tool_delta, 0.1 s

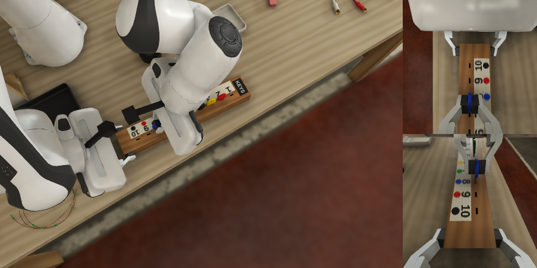R -206 662 176, 74 57 36, 44 0 -90, 60. L -117 621 209, -52 81 -26, -45 0 89, 4. Camera 687, -3 96 29, 100 3 0

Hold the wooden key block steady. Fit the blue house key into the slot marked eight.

R500500500500500500490 L497500504500500500496
